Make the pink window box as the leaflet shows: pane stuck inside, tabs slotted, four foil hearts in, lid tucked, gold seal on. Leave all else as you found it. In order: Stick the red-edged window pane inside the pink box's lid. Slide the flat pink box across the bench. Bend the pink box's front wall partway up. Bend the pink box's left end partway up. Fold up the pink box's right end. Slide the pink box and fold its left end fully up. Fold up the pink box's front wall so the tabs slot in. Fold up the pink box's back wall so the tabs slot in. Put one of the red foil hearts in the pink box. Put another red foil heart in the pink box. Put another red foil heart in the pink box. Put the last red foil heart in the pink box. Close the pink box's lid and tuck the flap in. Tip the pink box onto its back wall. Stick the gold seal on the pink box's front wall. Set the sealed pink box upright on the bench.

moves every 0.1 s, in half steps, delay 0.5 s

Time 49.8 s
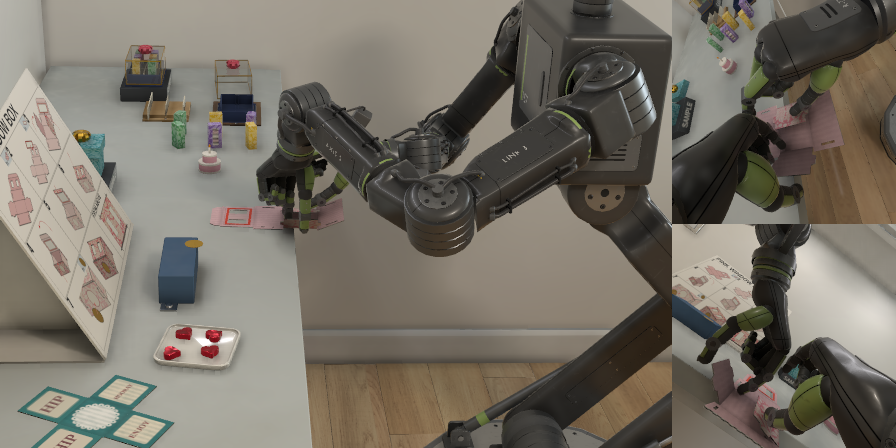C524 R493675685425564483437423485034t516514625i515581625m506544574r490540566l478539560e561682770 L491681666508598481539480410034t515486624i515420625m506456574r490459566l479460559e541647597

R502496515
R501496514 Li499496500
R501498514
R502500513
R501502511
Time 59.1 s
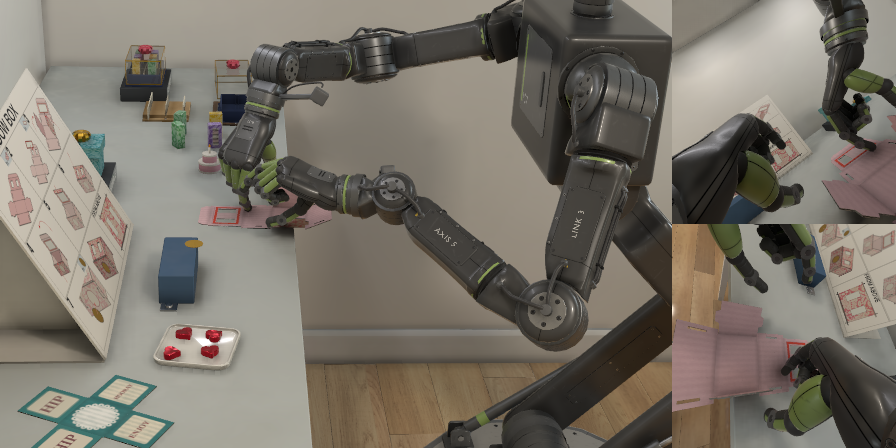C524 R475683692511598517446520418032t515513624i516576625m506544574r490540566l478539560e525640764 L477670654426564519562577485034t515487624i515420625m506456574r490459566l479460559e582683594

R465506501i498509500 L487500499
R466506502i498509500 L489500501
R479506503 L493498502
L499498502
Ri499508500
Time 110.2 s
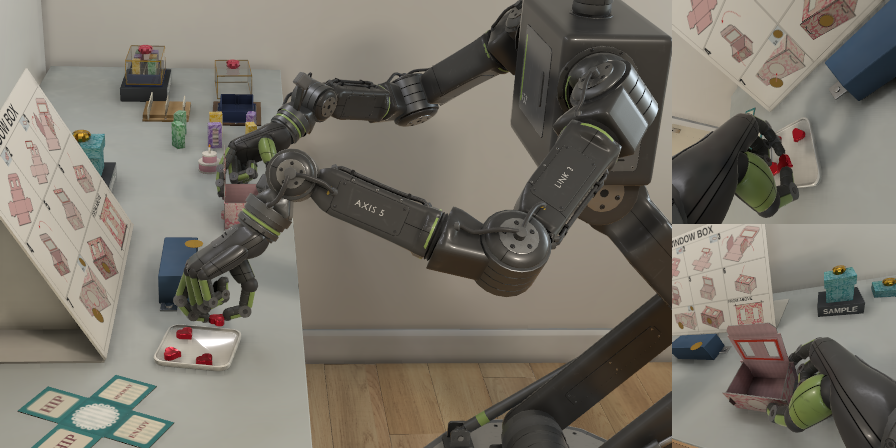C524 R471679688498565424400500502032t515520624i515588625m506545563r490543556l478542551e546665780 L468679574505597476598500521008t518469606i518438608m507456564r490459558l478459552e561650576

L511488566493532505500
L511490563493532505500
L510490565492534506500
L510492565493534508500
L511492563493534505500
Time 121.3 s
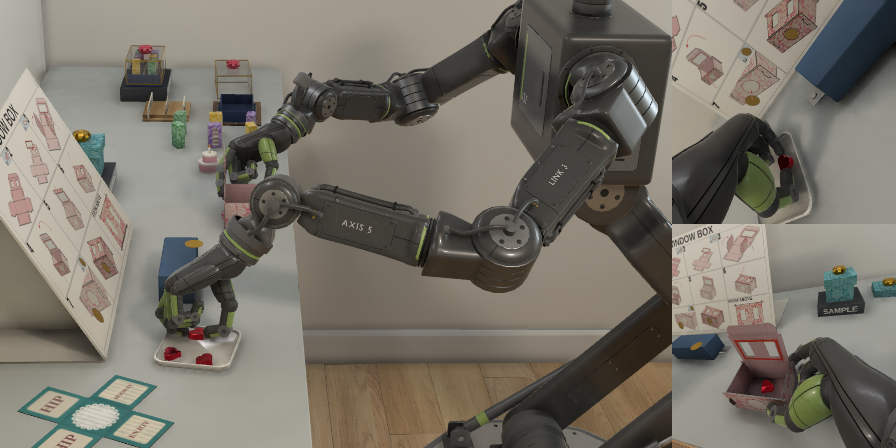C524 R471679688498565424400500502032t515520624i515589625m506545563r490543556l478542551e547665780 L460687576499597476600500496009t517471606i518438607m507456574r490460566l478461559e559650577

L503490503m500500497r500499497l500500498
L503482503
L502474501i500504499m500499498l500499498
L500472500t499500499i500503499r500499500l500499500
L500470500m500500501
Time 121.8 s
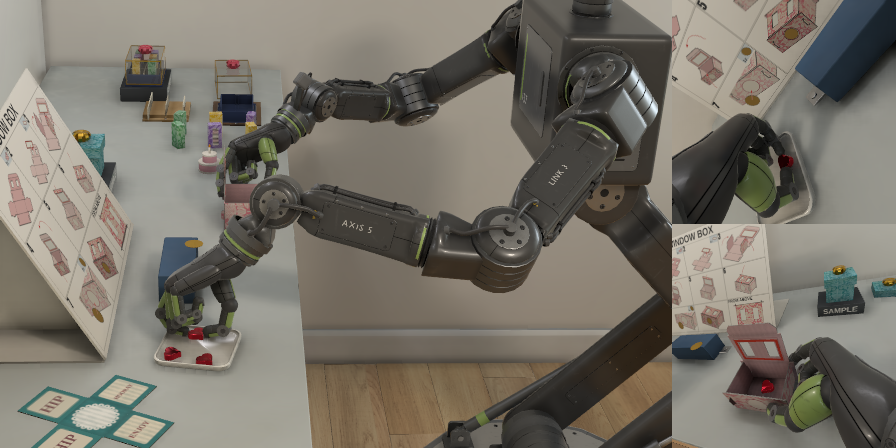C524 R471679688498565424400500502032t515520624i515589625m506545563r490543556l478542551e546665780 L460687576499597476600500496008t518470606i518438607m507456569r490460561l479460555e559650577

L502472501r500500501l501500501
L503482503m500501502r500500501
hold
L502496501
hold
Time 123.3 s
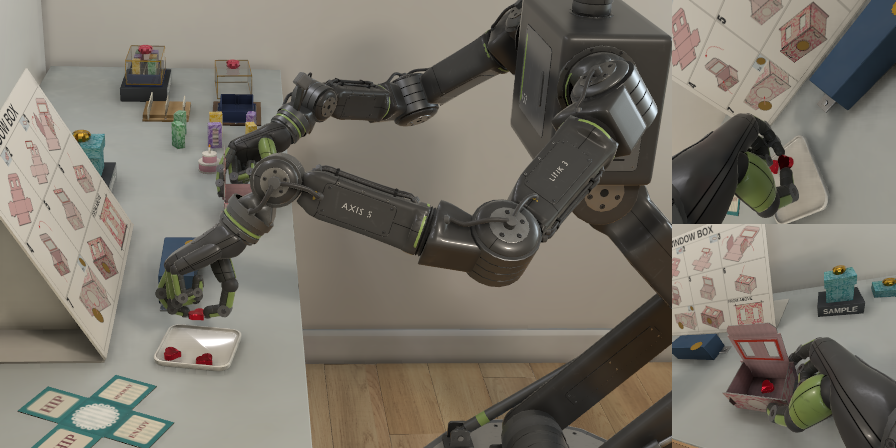C524 R471679688498565424400500502032t515520624i515589625m506545563r490543556l478542551e547665780 L461679576500597476600500496008t517470606i518438607m507457568r490459560l479459554e558647577

L517466566495522506500
L519480572492530506500
L520488574492534506500
L519490570493534508500
L519490570493534508500
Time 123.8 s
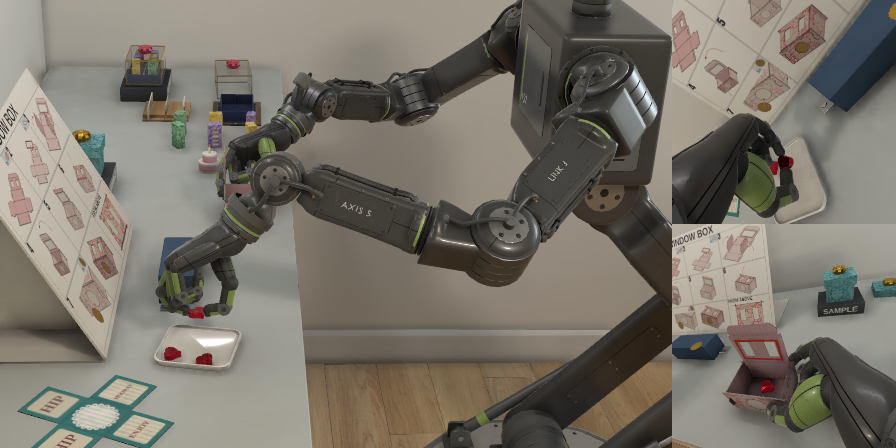C524 R471679688498565424400500502032t515520624i515588625m506545563r490543556l478542551e547665780 L461679577499597476600500496008t517470606i518438607m507457568r490459560l479459554e558647576

L519490572492534506500
L519490572493534508500
L519490572493534508500
L520492571493534508500
L519492572493534508500
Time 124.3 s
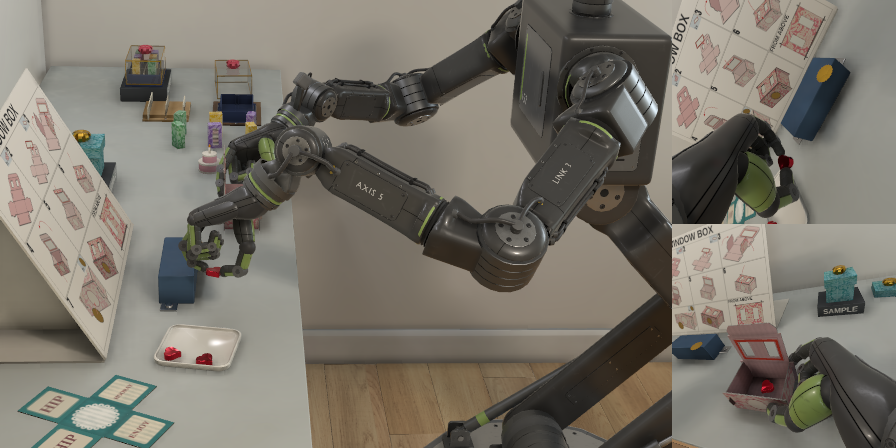C524 R471679688498565424400500502032t515520624i515589625m506545563r490543556l478542551e547665780 L464672597486595471595505469008t517470606i518438607m507457568r490459560l479459554e561649575

L520492574492534506500
L519490575492534506500
L519492575493534508500
L517492574493534508500
L513494573493534508500
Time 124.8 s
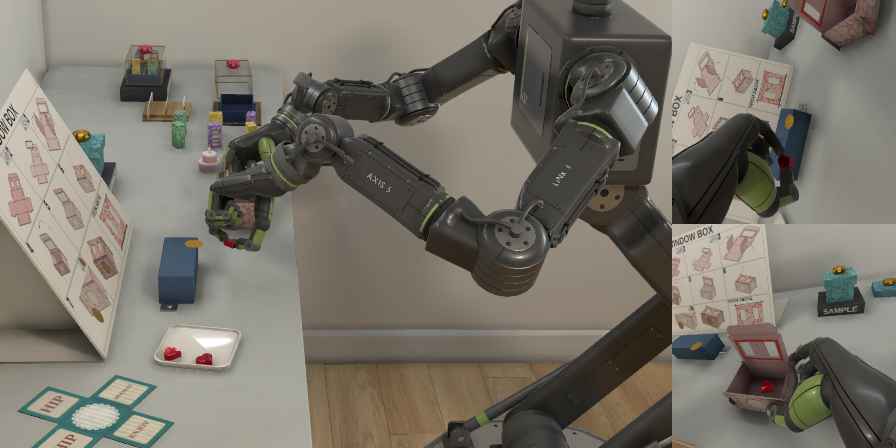C524 R471679688498565424400500502032t515520624i515589625m506545563r490543556l478542551e546665780 L468670616470591472580508440008t517470606i518438607m507457568r490459560l479459554e561650576

L509498572493534508500
L504502571493534508500
L499504568492534506500
L496506568492534506500
L493506568493534508500
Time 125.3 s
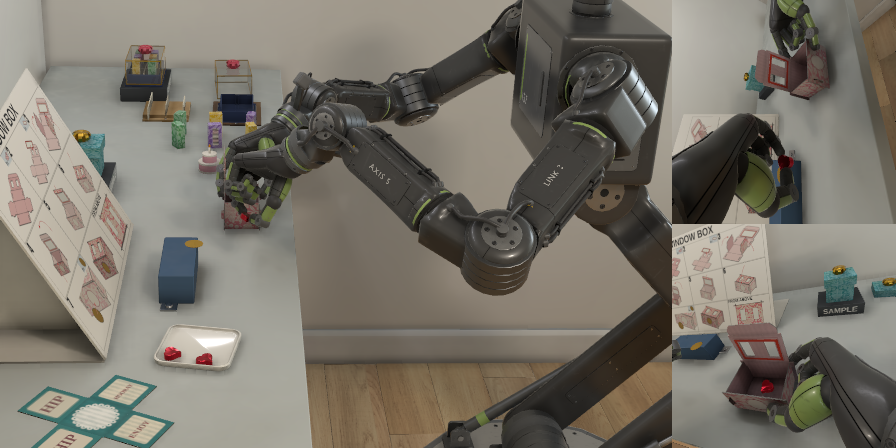C524 R471679688498565424400500502032t515520624i515589625m506545563r490543556l478542551e546665780 L472669635457587476558507419008t517470606i518438607m507457568r490459560l479459554e558652580

L494508567493532508500
L491510567495526506500
L487512566497516503500
L487514560500506503500
L491514535
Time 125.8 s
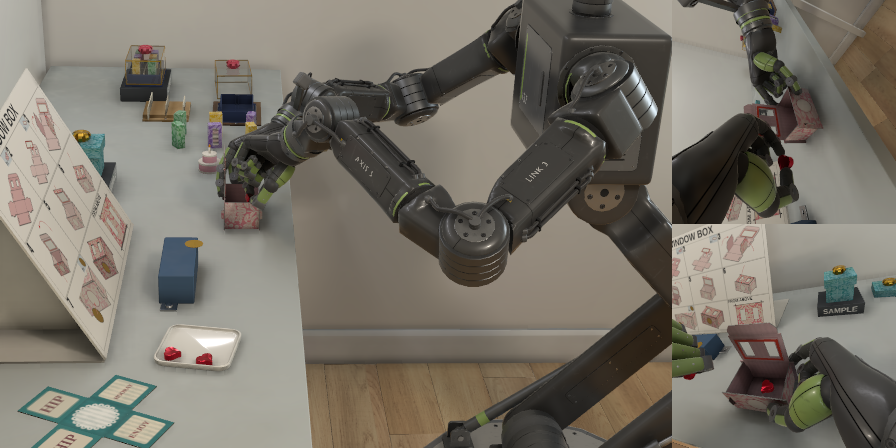C524 R471679688498565424400500502032t515520624i515588625m506545563r490543556l478542551e546665780 L472669656444582487526503403008t517470606i518438607m507457568r490459560l479459554e551652587

L496514507
L498510493
L497510492
hold
L501500498
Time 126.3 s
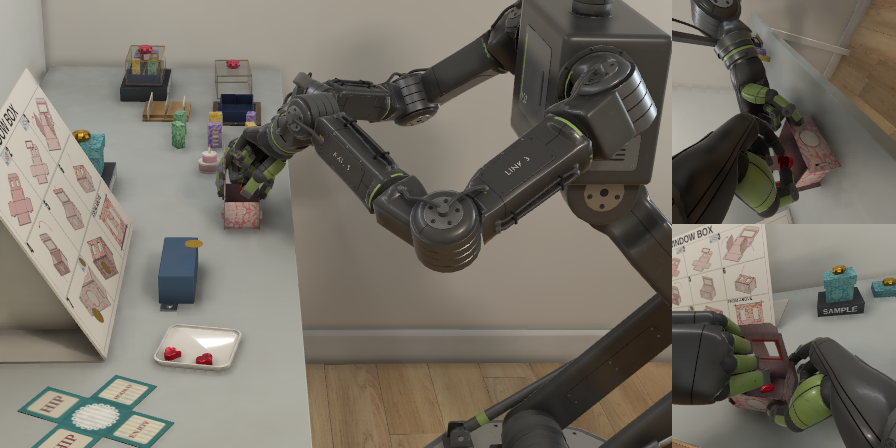C524 R471679688498565424400500502032t515520624i515588625m506545563r490543556l478542551e546665780 L468673675439579496506500400008t517470606i518438607m507457568r490459560l479459554e543653599

hold
hold
hold
hold
L503498497
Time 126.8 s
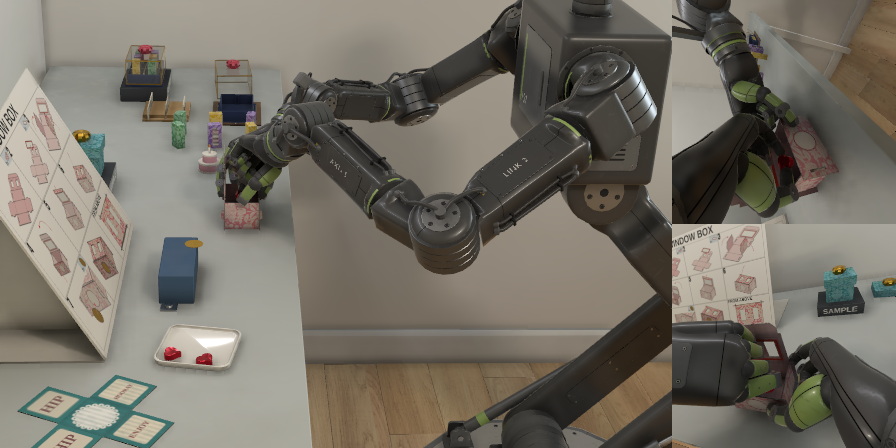C524 R471679688498565424400500502032t515520624i515589625m506545563r490543556l478542551e547665780 L467676675439579496507500400008t517470606i518438607m507457568r490459560l479459554e544655599

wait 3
Lt500499500i500502499
Lt501500500i500501500
Lt500503500i500498500
Lt500505501i500496500
Lt499505500i499495500
hold
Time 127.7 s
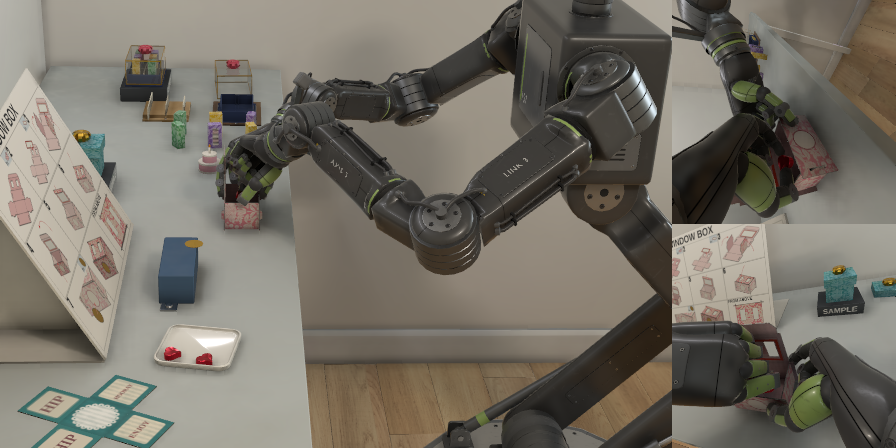C524 R471679688498565424400500502032t515520624i515589625m506545563r490543556l478542551e547665780 L467676675439579496507500400008t517470606i518438607m507457568r490459560l479459554e544655599

Lt500503500
Lt500503500
hold
hold
Lt501501501
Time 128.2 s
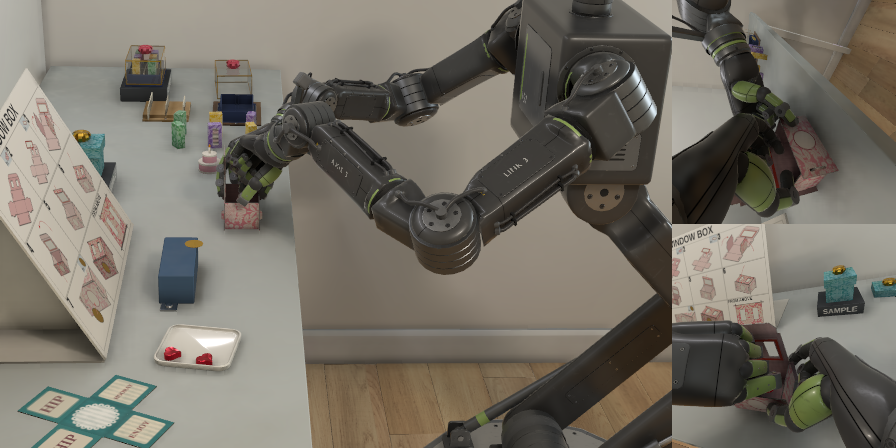C524 R471679688498565424400500502032t515520624i515589625m506545563r490543556l478542551e546665780 L467676675439579496507500400013t516474606i518434608m507457568r490459560l479459554e544655599

L503494500t501501501
L503488500
L500478500e493484496
L506474487t500498500i500499500m500500503r500500502l500500502
L518478465m500500505r500502503
L522484448501492498500i500499500m500500505r500502503
L518486444505478497500i500499500r500501503l500500502
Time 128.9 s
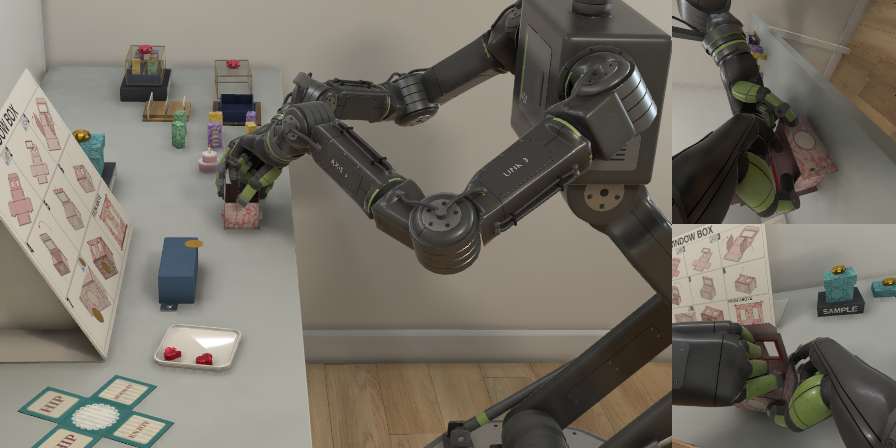C524 R471679688498565424400500502032t515520624i515589625m506545563r490543556l478542551e546665780 L467676675439579496507500400017t516477606i517432608m507457568r490459560l479459554e544655599

L514490445508468497500m499500502
L510492450508464497500r500500502
L507492453505464497500m500500501r500500502l500500501
L506492454505466497500
L504492453508466497500l500501501
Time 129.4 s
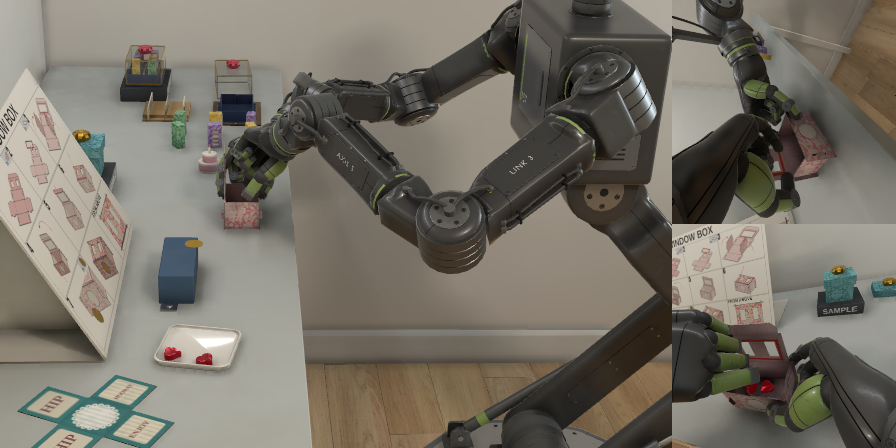C524 R471679688498565424400500502032t515520624i515589625m506545563r490543556l478542551e547665780 L470671668439579495509500400016t517475606i517431608m507457572r490460562l479459556e546652593

L505492451508466497500l500501502
L504492450505466497500
L500494449505466497500
L495498448508466497500
L492500445508464497500
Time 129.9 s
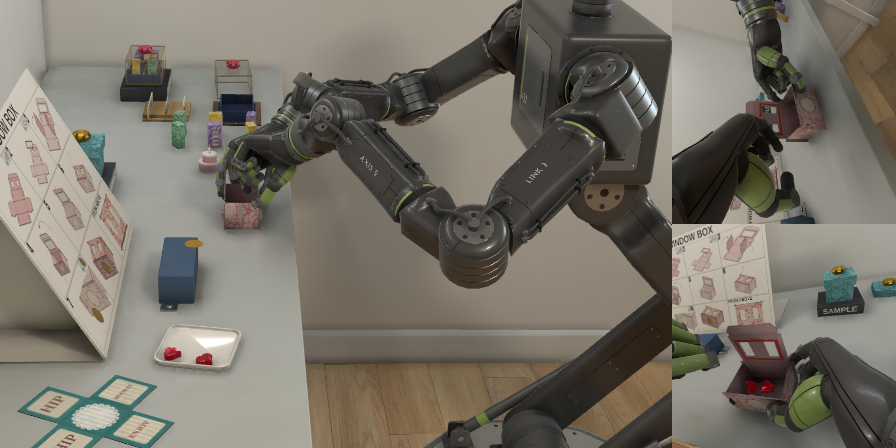C524 R471679688498565424400500502032t515520624i515589625m506545563r490543556l478542551e547665780 L472669654445582481540506409017t517475606i517431608m506457574r490460566l478460558e552653586

L489502445505464497500
L485500444505466497500
L483500440508466497500
L483502437508466497500
L485502439505466497500
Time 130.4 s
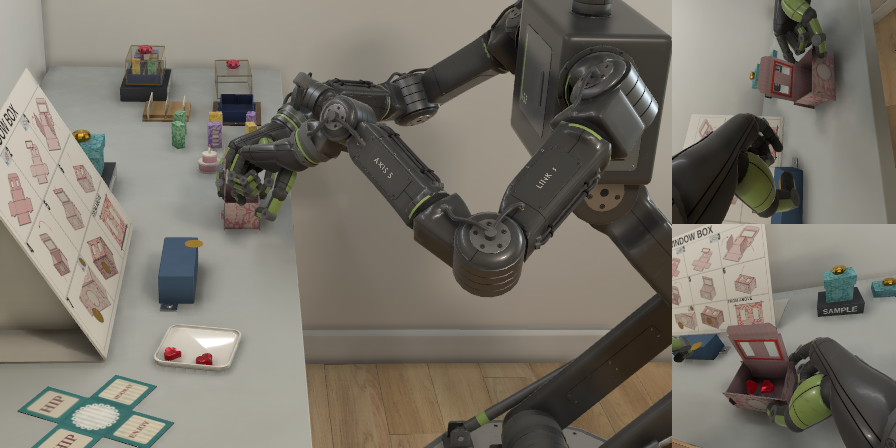C524 R471679688498565424400500502032t515520624i515589625m506545563r490543556l478542551e547665780 L473668639456585472567511427017t517475606i517431608m506457574r490460566l478461560e557655583

L486502440505466497500
L485502441507466498500
L485502441507466498500
L485500441505466497500
L485500441505466497500
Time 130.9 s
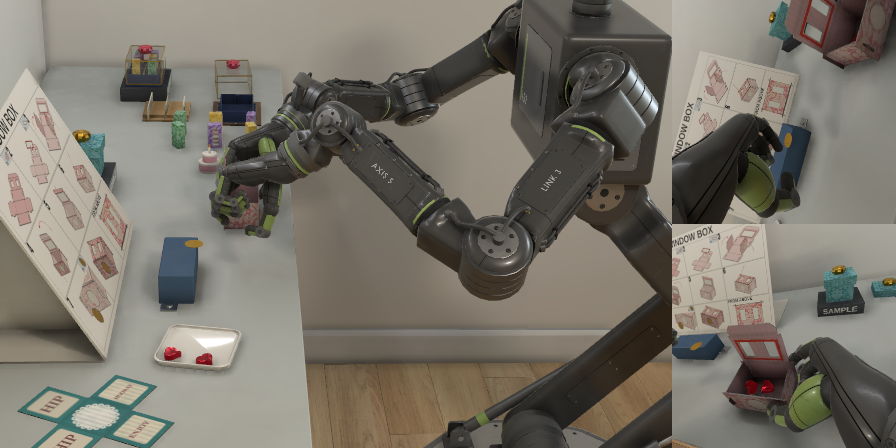C524 R471679688498565424400500502032t515520624i515589625m506545563r490543556l478542551e546665780 L469669623469589466588512454017t517475606i517431608m506457574r490460566l478461560e558655581

L485502444507466498500
L485502444508466497500
L485502441507464495500
L485502441505464497500
L485502444507466498500
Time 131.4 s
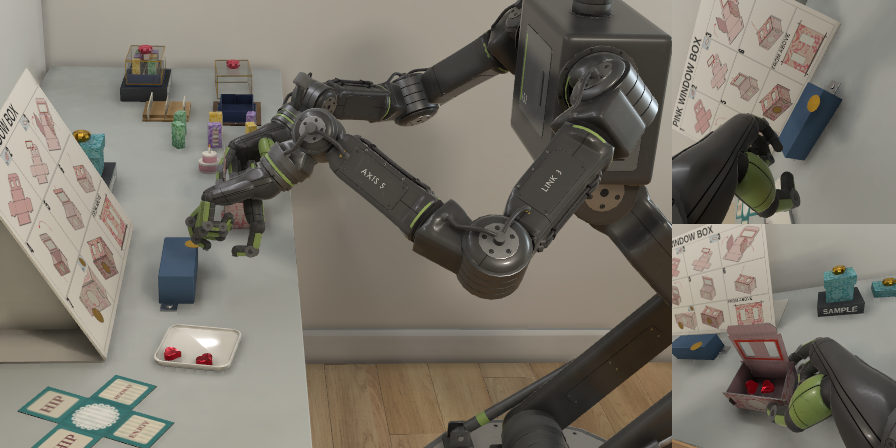C524 R471679688498565424400500502032t515520624i515589625m506545563r490543556l478542551e547665780 L465671606484592464598511485017t517475606i517431608m506457574r490460566l478461560e557654582

L485502444507466498500
L485502444505466497500
L487502446505466497500
L488502441507466498500
L486506440507466498500
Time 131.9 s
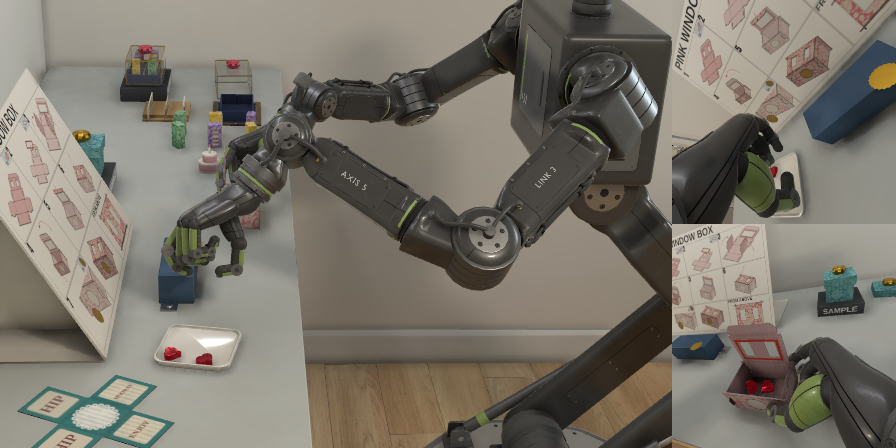C524 R471679688498565424400500503032t515520624i515588625m506545563r490543556l478542551e547665780 L462672590499595468598507519017t517475606i517431608m506457574r490460566l478461560e553653584

L486514443504472498500
L488526450501484498500
L492524464500494500500
L498510485
L501500498499500502500
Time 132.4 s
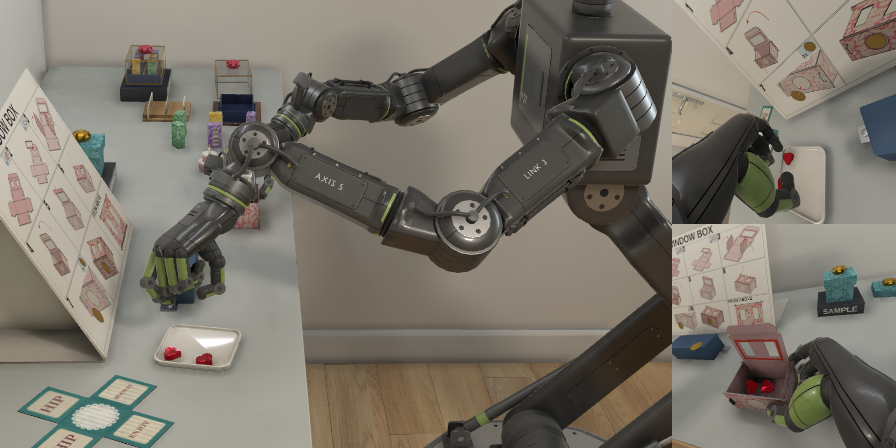C524 R471679688498565424400500503032t515520624i515588625m506545563r490543556l478542551e547665780 L458674576510596476588503547017t517475606i517431608m506457574r490460566l478461560e547648589

hold
hold
hold
hold
hold
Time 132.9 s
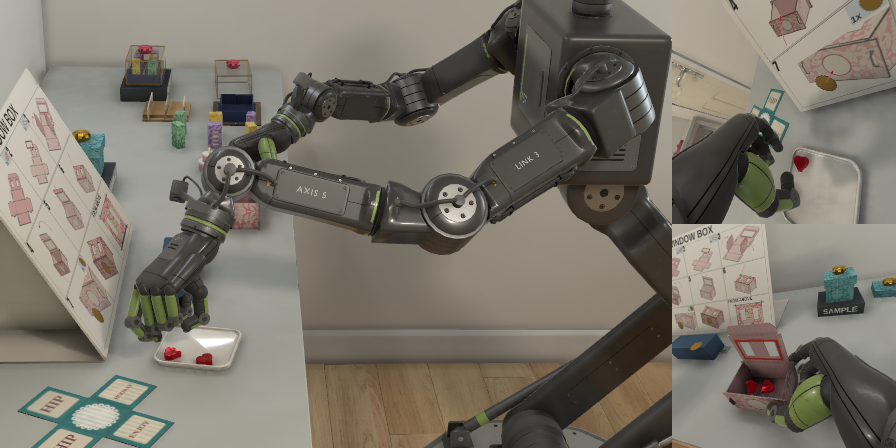C524 R471679688498565424400500503032t515520624i515588625m506545563r490543556l478542551e547665780 L456680563516597482579499562017t517475606i517431608m506457574r490460566l478461560e543644592

L502496504
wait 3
L503508505
L504520511
L505524510
L505520504
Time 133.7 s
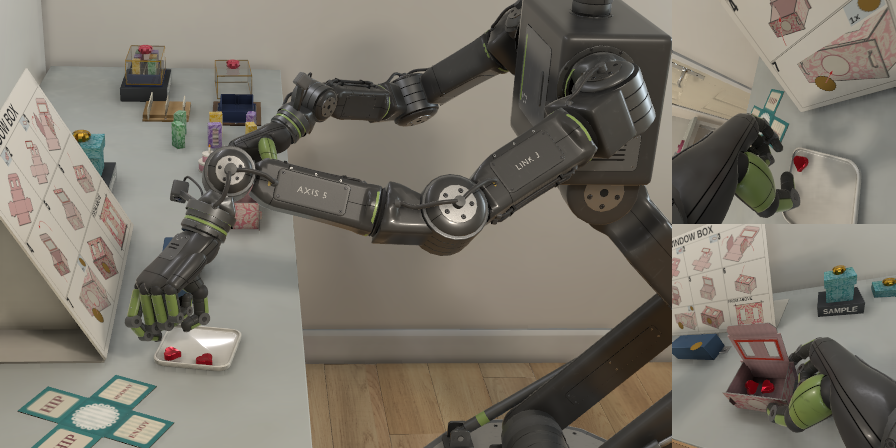C524 R471679688498565424400500502032t515520624i515589625m506545563r490543556l478542551e547665780 L456680564515597481579499562017t517475606i517431608m506457574r490460566l478461560e543644592

L507514504e505504494
L512508508
L513504509
L512504511
L509502508
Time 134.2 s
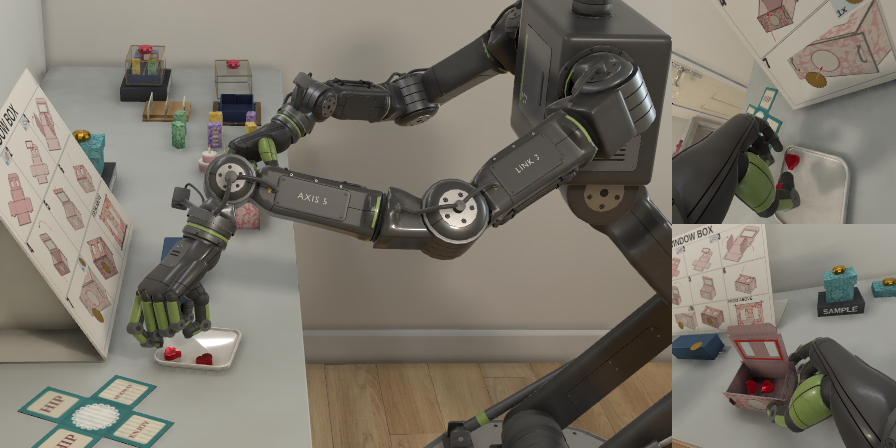C524 R471679688498565424400500502032t515520624i515588625m506545563r490543556l478542551e547665780 L456683565515597481579499562017t517475606i517431608m506457574r490460566l478461560e544646592

hold
hold
L501498498500492500500t501495500i501505500
L503498497500486500500
L501498498500490500500i501505500
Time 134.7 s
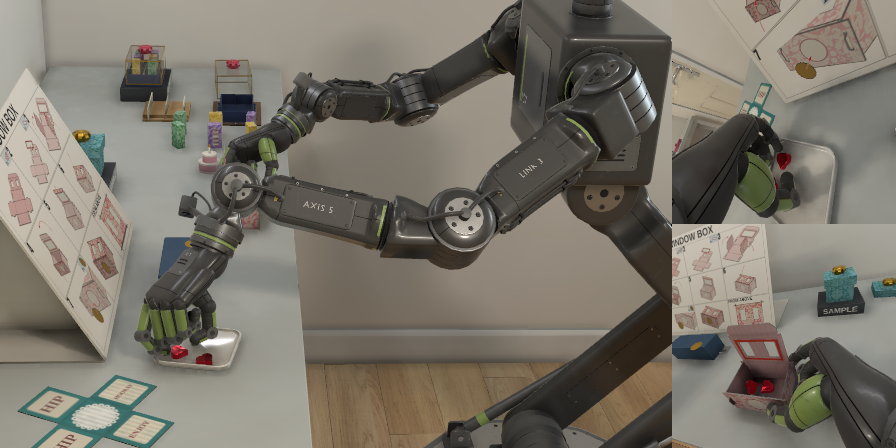C524 R471679688498565424400500502032t515520624i515589625m506545563r490543556l478542551e547665780 L458686567515597481579500562017t517475606i517431608m506457574r490460566l478461560e546649590

L503498500i500505500
Lt500499500i500505500
Lt500498500i500505500
Lt500501500i500501499
Lt500498498i501503497m500500497r500499498l501500498
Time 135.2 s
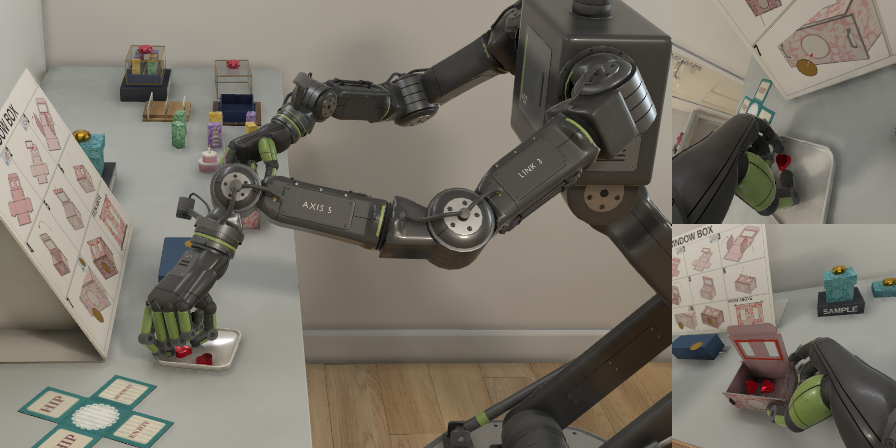C524 R471679688498565424400500502032t515520624i515588625m506545563r490543556l478542551e546665780 L459687567516597482575500566011t517472606i518434608m506457574r490460566l478461560e545649591

Lr500500497
Lt501496498i501504498m500500497l501500497
Lt500496499m500500497r500500497
Lt500497499m500500497r500500497l500500498
L502496501i501505498m500500497r500500497l500500498
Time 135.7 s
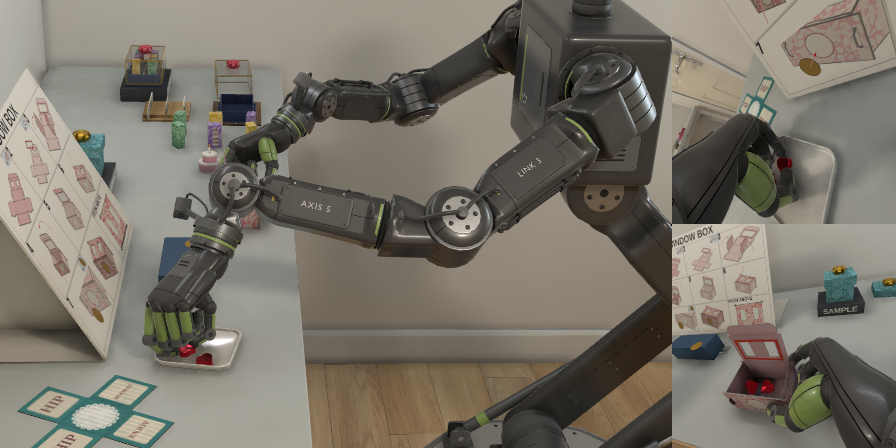C524 R471679688498565424400500502032t515520624i515589625m506545563r490543556l478542551e546665780 L459687567517597482574499567008t517471607i518439609m506457574r490460566l478461560e545649591

L502488501
L502480501m500500497r499499498l500499498
L502476501
L502474501
L503472500m500499499r500499499l500499498
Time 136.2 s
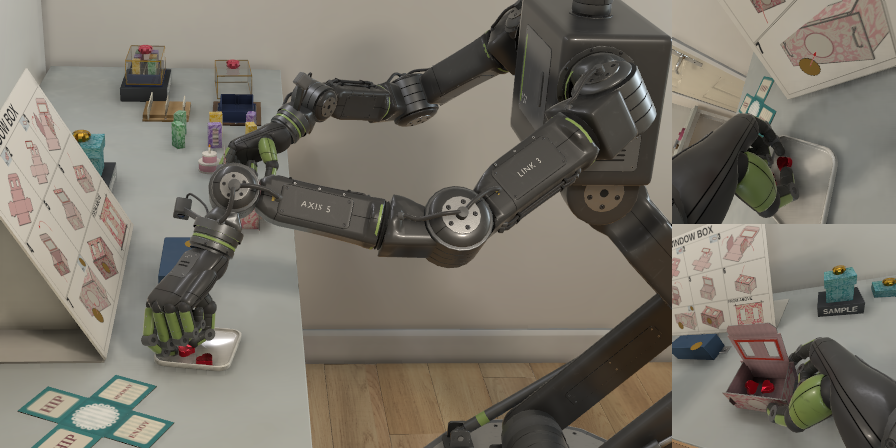C524 R471679688498565424400500502032t515520624i515589625m506545563r490543556l478542551e546665780 L459687567517597482574499567007t518470606i518438608m507457569r491460562l479460556e545649591

L503472500
L502482501
L502492501r500499499
hold
hold
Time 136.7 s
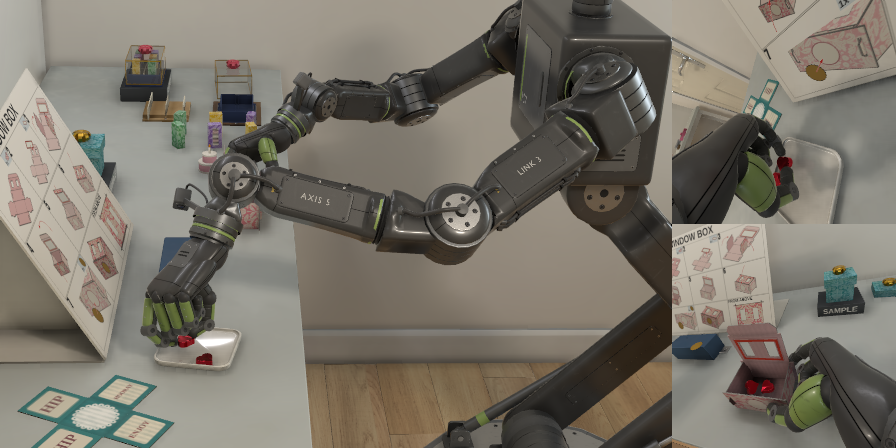C524 R471679688498565424400500502032t515520624i515589625m506545563r490543556l478542551e546665780 L459684567517597482574499567007t518469607i519438608m507457566r490460559l478459554e545647591

L507480517499506502500
L513466533496514502500
L517470544495522503500
L517482550493530502500
L517488547493536502500
L516492546493536502500
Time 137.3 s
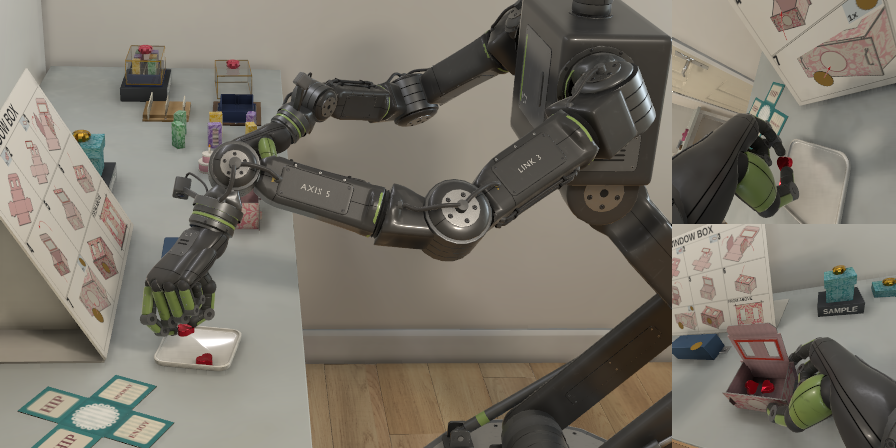C524 R471679688498565424400500502032t515520624i515589625m506545563r490543556l478542551e546665780 L459679566517597482574499567008t518469607i519438608m507456565r490458557l478459552e544646591

L517492544493534502500
L519492548493536502500
L517492550495536503500
L518492553495536503500
L518492553492536503500
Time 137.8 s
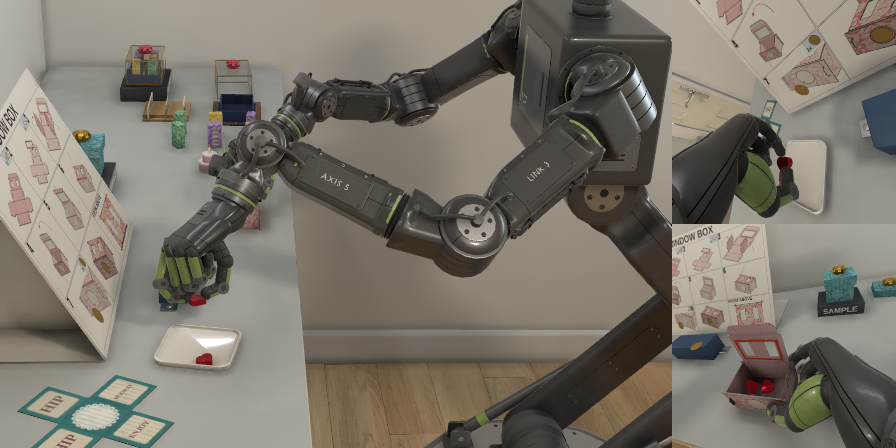C524 R471679688498565424400500502032t515520624i515589625m506545563r490543556l478542551e546665780 L461673576510596475586504551008t518469607i519438608m507456565r490458557l478459552e550650586

L516494554492534503500
L516494554493534502500e513498488
L515494553493536502500
L513494554495536503500
L514496560495536503500
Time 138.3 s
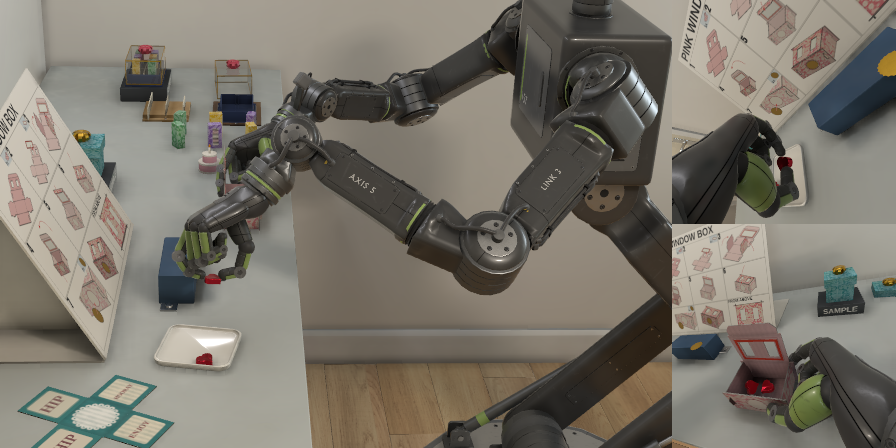C524 R471679688498565424400500502032t515520624i515588625m506545563r490543556l478542551e546665780 L465671590496594466598509515008t518469607i519438608m507456565r490458557l478459552e557653581

L516492567492536503500
L516492573492534503500
L515494577493534502500
L515494577495536503500
L516492576493536505500
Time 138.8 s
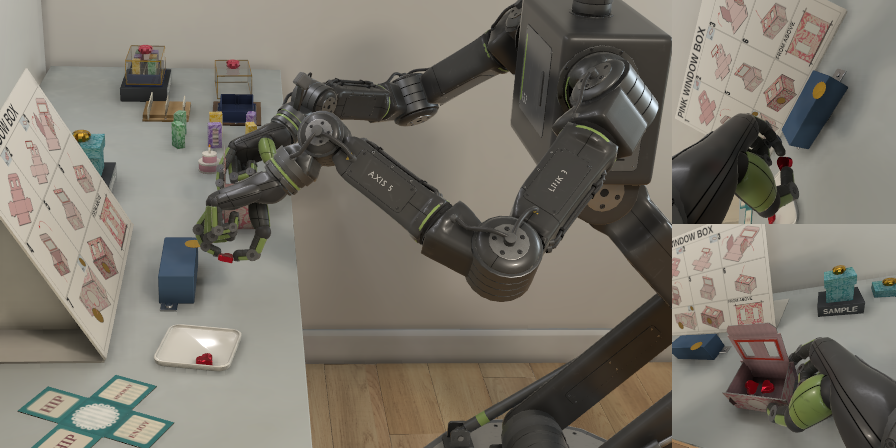C524 R471679688498565424400500502032t515520624i515588625m506545563r490543556l478542551e546665780 L468670603483591463598512484008t518469607i519438608m507456565r490458557l478459552e561654579

L516492573492536503500
L511494569493536502500
L511498563493534502500
L508500560492534503500
L504500556493536505500
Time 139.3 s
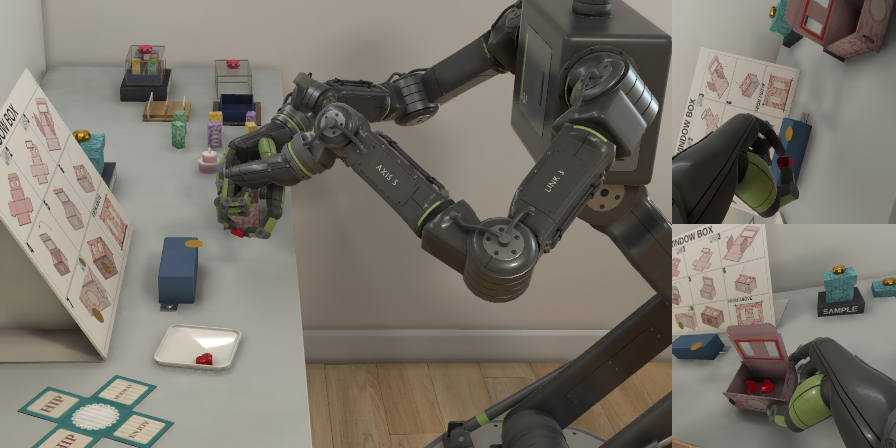C524 R471679688498565424400500502032t515520624i515588625m506545563r490543556l478542551e546665780 L471669624466587465585512449008t518469607i519438608m507456565r490458557l478459552e559655580

L501502554495536503500
L499502552493536502500
L497502548492536503500
L497504546493536505500
L497504546495536503500
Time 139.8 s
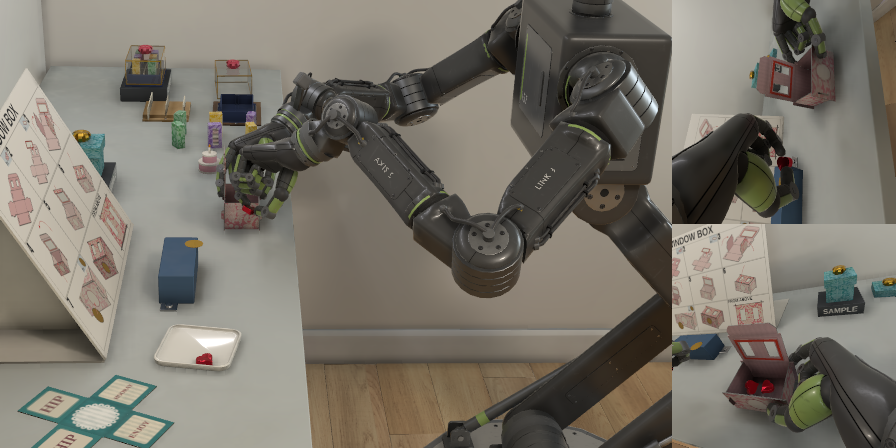C524 R471679688498565424400500502032t515520624i515589625m506545563r490543556l478542551e546665780 L473668643453584472563509423008t518469607i519438608m507456565r490458557l478459552e555655584

L496504547493534502500
L496506550492532503500
L493508553495528503500
L489512557496518502500
L488514556
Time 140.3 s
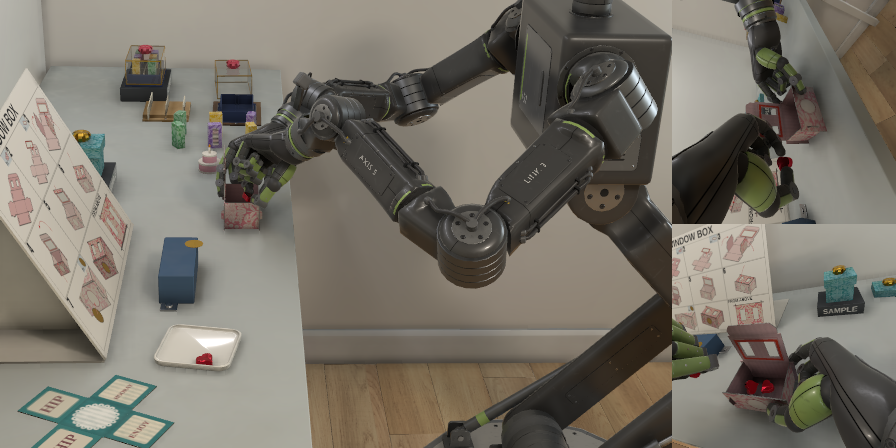C524 R471679688498565424400500502032t515520624i515588625m506545563r490543556l478542551e546665780 L472669656444581482536505407008t518469607i519438608m507456565r490458557l478459552e551653588

L492514536500500500500
L494512513
L496512502
L497510500
hold
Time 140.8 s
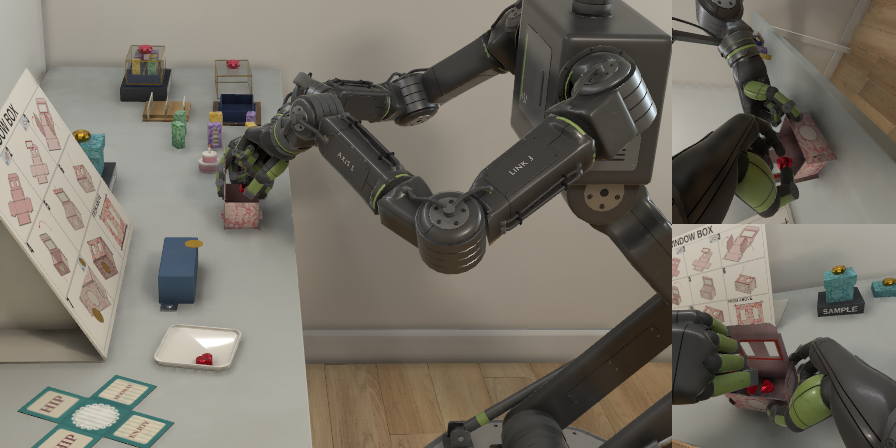C524 R471679688498565424400500502032t515520624i515588625m506545563r490543556l478542551e546665780 L469672672439579495507499400008t518469607i519438608m507456565r490458557l478459552e544652596

hold
L501498498
hold
hold
hold
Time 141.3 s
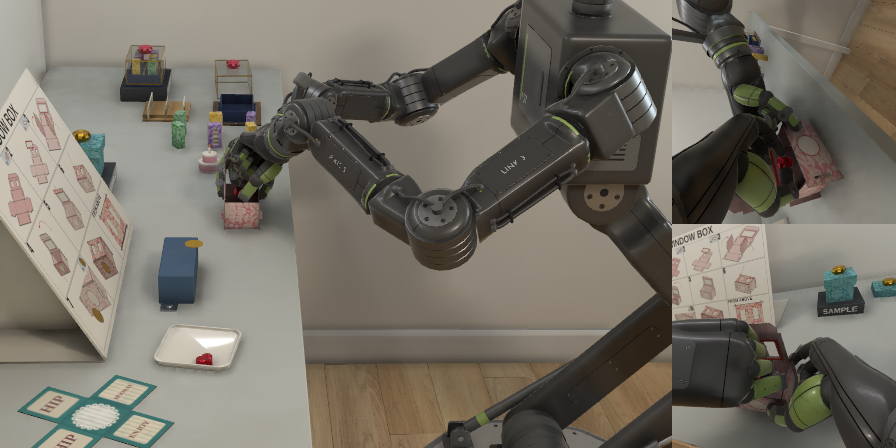C524 R471679688498565424400500502032t515520624i515588625m506545563r490543556l478542551e547665780 L467675677439579495507499400008t518469607i519438608m507456565r490458557l478459552e543654600

hold
L503498497
hold
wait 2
Lt500498499i500502499
Lt501500500i500501500
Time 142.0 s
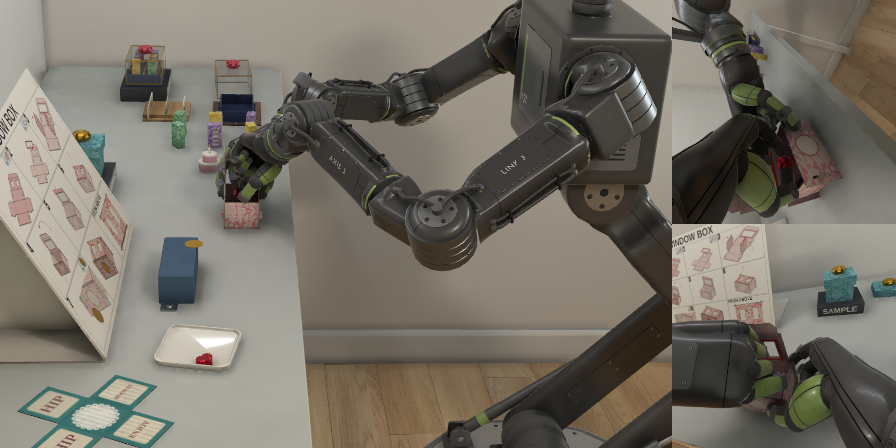C524 R471679688498565424400500502032t515520624i515588625m506545563r490543556l478542551e547665780 L467676677439579495507499400008t518469607i519438608m507456565r490458557l478459552e543654600

Lt500502500i500498500
Lt500505501i500496500
Lt499507501i499492500m500500502r500500502l500500502
Lt499504500i499494500m500501505l501502503
Lm500501507r500502506l500501503
Lt499501499m500500506r500501505l501502503
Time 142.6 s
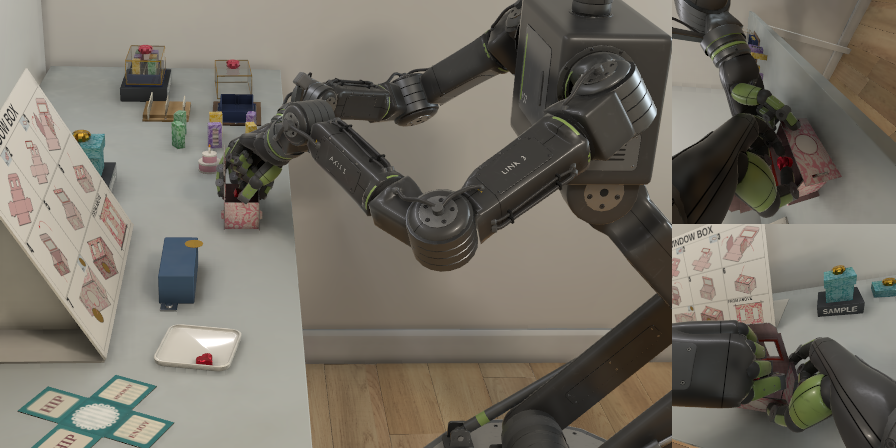C524 R471679688498565424400500502032t515520624i515588625m506545563r490543556l478542551e547665780 L467676676439579495507499400008t518469607i518438608m507456565r490458557l478459552e543654600

Lt499500499m500500504r500500503l501502503
Lr500500502l501501503
Lr500500502l500500502
L501494498m500500501
L501488498r500500501l500500501
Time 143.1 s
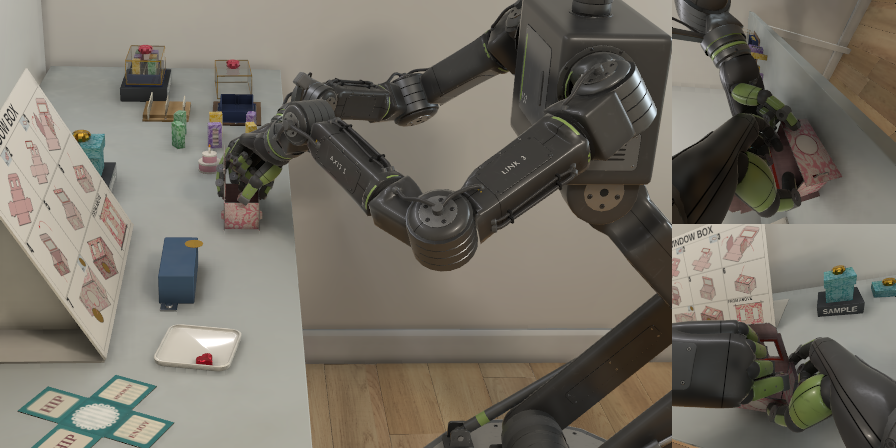C524 R471679688498565424400500502032t515520624i515588625m506545563r490543556l478542551e547665780 L467676677439579495507499400017t518476607i518431608m507456568r490458559l479460554e543654600

L502478501l500500501
L508476485
L519478458
L523482435503494500500
L520486429505482497500
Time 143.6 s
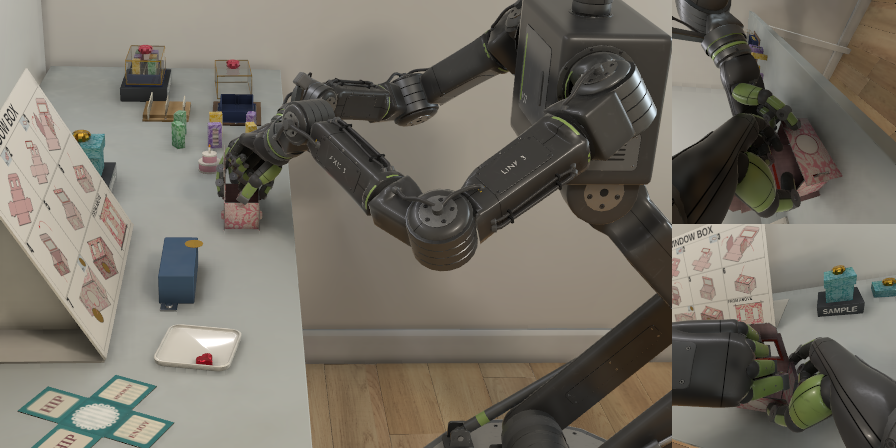C524 R471679688498565424400500502032t515520624i515588625m506545563r490543556l478542551e547665780 L467675676439579495507499400017t517475606i517430608m507457574r490459565l479461558e543654600

L515488428507474492500
L511488430507468492500
L508490430507466492500
L507492429508466491500
L504492426508466491500
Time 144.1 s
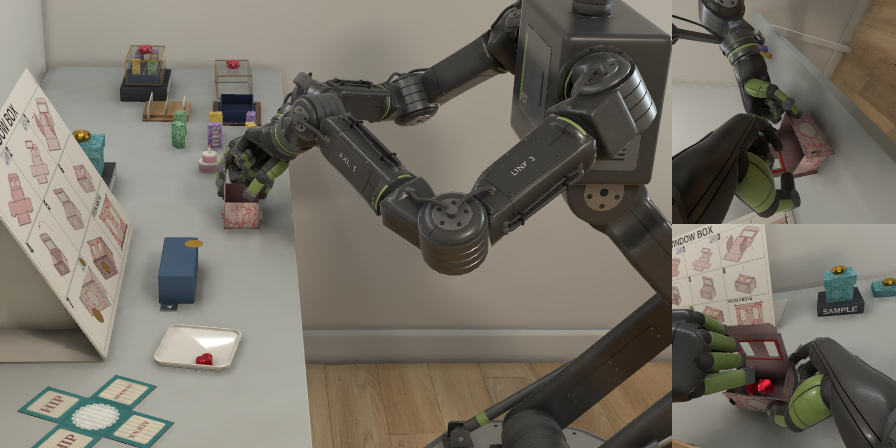C524 R471679688498565424400500502032t515520624i515589625m506545563r490543556l478542551e547665780 L470670666439579494511501401017t517475606i517430608m507457574r490459566l479461559e546652593

L502496422507466492500
L496498417507466492500
L492500413507466492500
L490504409507466492500
L490506406507468492500
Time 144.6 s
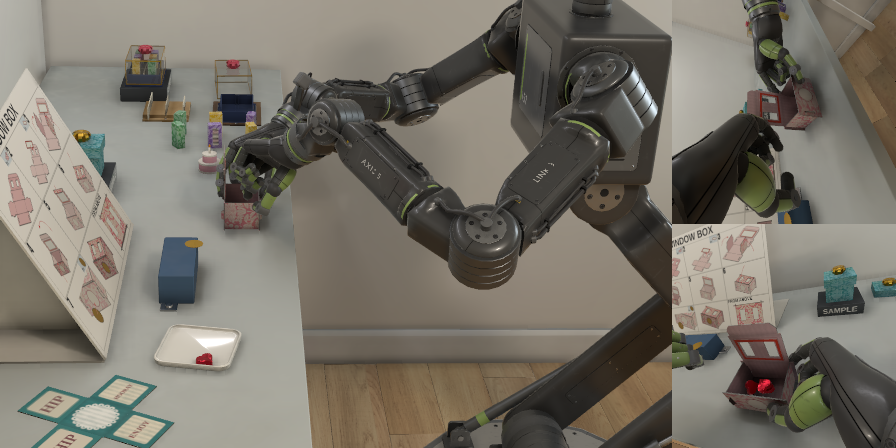C524 R471679688498565424400500502032t515520624i515588625m506545563r490543556l478542551e547665780 L473668646449584483540506409017t517475606i517430608m507457574r490459566l479461559e554651582

L488504404507466492500
L490504409507466492500e517484480
L490504409507466492500
L490504411507466492500
L490506411507466492500
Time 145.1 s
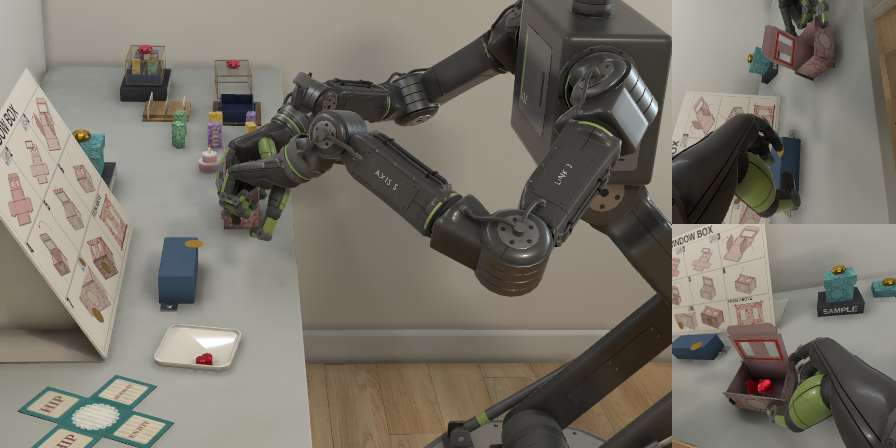C524 R471679688498565424400500502032t515520624i515588625m506545563r490543556l478542551e547665780 L472669622462589475567508426017t517475606i517430608m507457574r490459566l479461559e562650575

L489506413507466492500
L489504413507466492500
L490506414507468492500
L490506414507468492500
L490506414505466494500
